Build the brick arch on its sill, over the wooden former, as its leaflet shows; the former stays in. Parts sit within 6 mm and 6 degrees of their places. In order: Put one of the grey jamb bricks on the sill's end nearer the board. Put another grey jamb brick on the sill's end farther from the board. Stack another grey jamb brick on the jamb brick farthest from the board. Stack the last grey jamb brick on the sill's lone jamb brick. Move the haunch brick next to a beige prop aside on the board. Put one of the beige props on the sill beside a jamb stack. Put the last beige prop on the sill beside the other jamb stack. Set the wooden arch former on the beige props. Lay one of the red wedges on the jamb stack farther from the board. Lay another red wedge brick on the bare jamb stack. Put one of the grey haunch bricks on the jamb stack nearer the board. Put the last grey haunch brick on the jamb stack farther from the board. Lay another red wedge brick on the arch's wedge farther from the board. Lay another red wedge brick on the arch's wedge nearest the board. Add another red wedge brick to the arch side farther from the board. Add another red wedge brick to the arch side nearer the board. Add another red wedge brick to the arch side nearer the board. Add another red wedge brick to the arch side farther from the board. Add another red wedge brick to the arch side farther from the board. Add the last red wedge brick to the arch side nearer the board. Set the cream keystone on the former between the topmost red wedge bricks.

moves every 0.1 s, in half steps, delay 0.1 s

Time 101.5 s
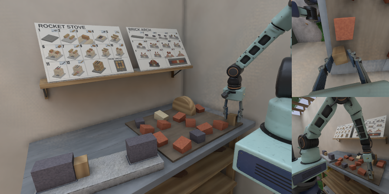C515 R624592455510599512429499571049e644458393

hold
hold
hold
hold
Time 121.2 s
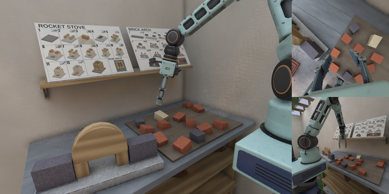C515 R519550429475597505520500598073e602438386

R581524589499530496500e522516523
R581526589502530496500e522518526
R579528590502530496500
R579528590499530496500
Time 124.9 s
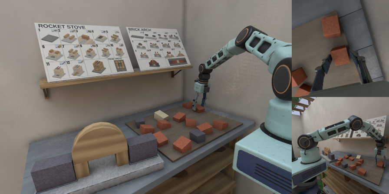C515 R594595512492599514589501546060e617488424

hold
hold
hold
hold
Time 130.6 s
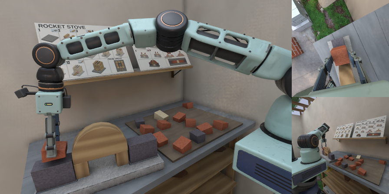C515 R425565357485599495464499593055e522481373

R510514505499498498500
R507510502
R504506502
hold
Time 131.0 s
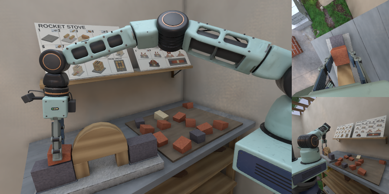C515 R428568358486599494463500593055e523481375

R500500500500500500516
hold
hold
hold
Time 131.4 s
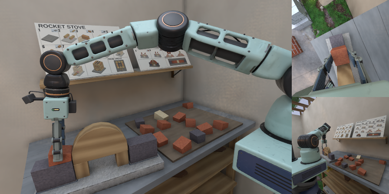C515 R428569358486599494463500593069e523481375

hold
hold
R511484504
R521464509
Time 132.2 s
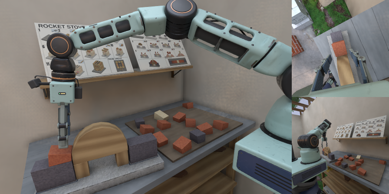C515 R435556360485599494463500593071e530472378

R580436524500494494500
R598456532502492490500e571444529
R609478539504492489500e578448531
R614498542504492489500e579452525
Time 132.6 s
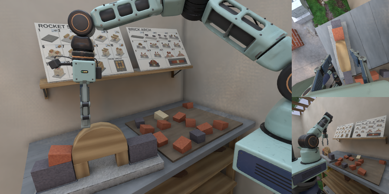C515 R453543366489599495459500591074e544458382

R614514542504492489500e575458518
R613524543504492489500e571466513
R610534543505492488500e564472511
R606540544505492488500
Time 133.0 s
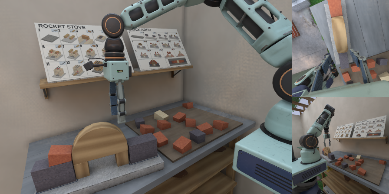C515 R481548376497600499453499588074e565446386

R606546544504492489500
R606550544505494490500
R601552543505494490500
R599554542505494490500e536494509
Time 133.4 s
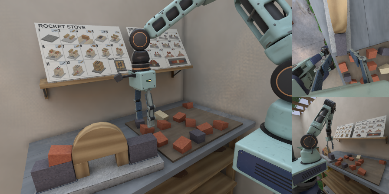C515 R501557384502600502449499586074e574442387

R597558544505494490500e533498511
R597560544505494490500e526500509
R593562542505494490500e520504512
R589564540506494492500e514508517
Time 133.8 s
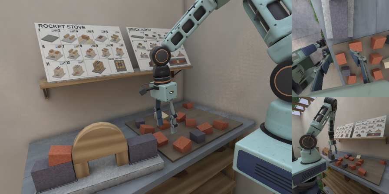C515 R523570394508599506445500583074e582441388

R571556531505496493500e506510516
R555548524503496495500
R534534516
R519524510
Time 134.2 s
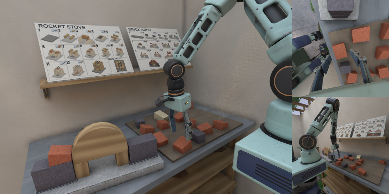C515 R537582400512599509442500581074e584444392

R510516505
R505512503
R503506500
hold
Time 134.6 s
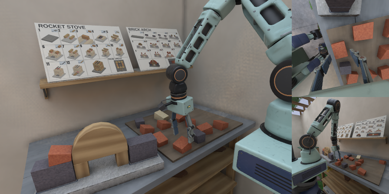C515 R539585401512599509442500581074e583445394

hold
hold
R498514501500498500500
R498530501
R498534501
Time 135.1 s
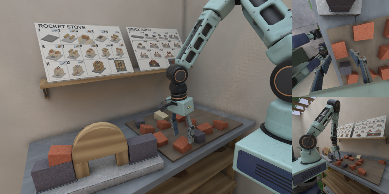C515 R539588401512599509441500581074e581447396

R499530498
R500524497
R500516500
hold
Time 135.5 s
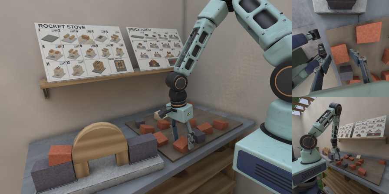C515 R539594401512599509441500581074e578450399

hold
R500500500500500500472
hold
hold
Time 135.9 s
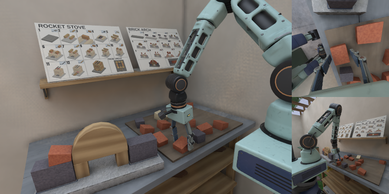C515 R539594401512599509441500581071e578450399

hold
hold
hold
hold
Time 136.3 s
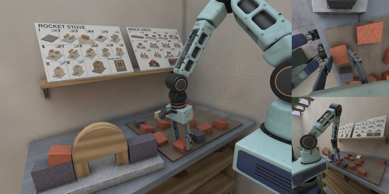C515 R539594401512599509441500581055e578450399

hold
R499480498
R493456495
R484434490502502499500
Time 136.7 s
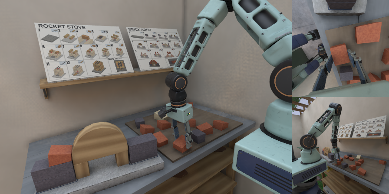C515 R539591401512599509441500581055e579449398

R473420486502504499500e524464464
R449410480500510500500
R430410473501516502500
R412422464503518500500
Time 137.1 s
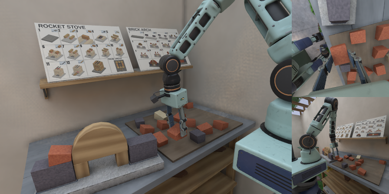C515 R531573397513599509446499584055e583442389

R401436461500518500500
R391458458498516501500
R389476458498516501500
R401492461498512501500e428540514
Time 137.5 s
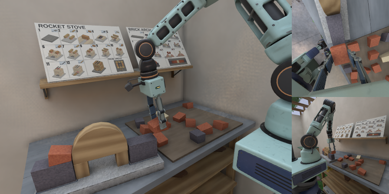C515 R509561389515599508457499590055e574442386

R422504469498508501500
R448508479498506501500
R466508487
R481508493
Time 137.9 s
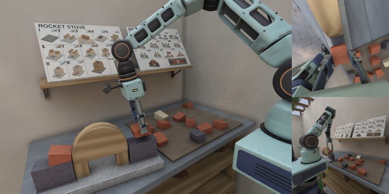C515 R492563382516599506463500593055e558451388

R489506496
hold
hold
hold
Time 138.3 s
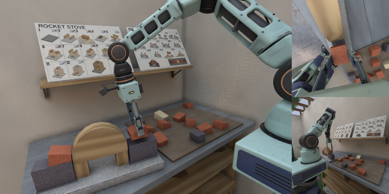C515 R491564382515599506463500593055e557452388

hold
R492512499498502501500
R484524500
R483524499
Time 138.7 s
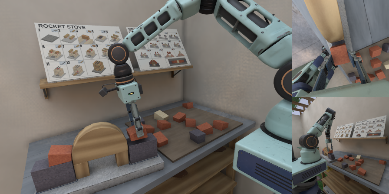C515 R490565382515599505464501593055e556452389

R488516495
R493510495
R497506500
R497504500
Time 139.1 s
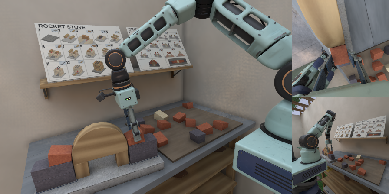C515 R488569381515599505464500593055e553455389

R498504501500500500516
hold
hold
hold
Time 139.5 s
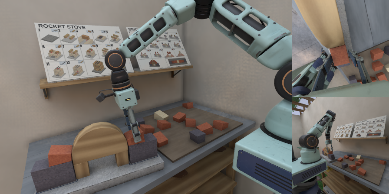C515 R487569381515599505464500593071e553456389

R502500499
hold
hold
hold
R508482504
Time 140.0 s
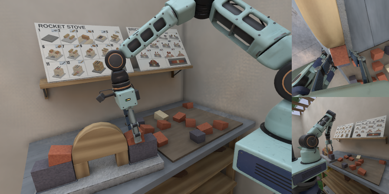C515 R488569381515599505464500593071e553456389

R519464507
R527452511
R530448517
R527454532498500504500e551474504
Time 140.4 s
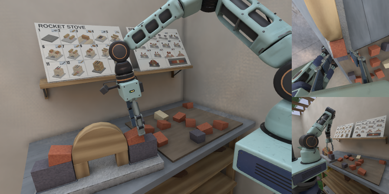C515 R493560384514599505464500593071e560449387

R522468554495502510500
R514486585493504516500
R505504605491506523500
R499522616491506526500
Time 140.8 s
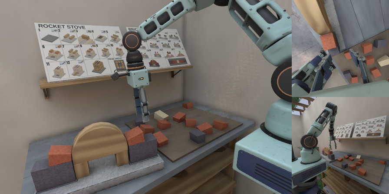C515 R496556397504600502466500594071e570446390

R494534617492506528500
R490542616493506529500e550550568
R489546611493506529500
R488550613493506529500
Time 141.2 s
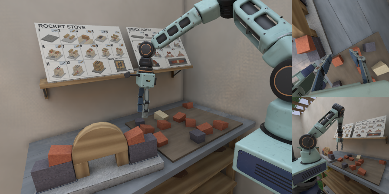C515 R495565426481598494471500596071e584457407

R485554609493506529500
R484556608494506526500
R483554604495506522500
R483546585497504518500
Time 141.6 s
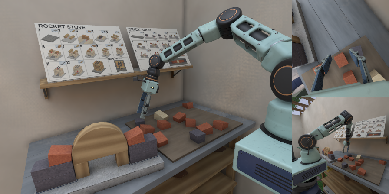C515 R492576449462592490475500597071e591476421

R484538568498502513500
R488526547499502508500
R489518527
R494512515501500502500
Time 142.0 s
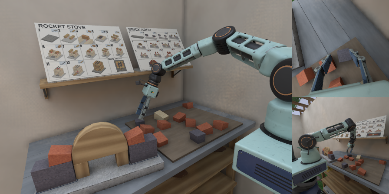C515 R489583461456589489476500597071e590488425

R496510508500500500500
hold
hold
hold
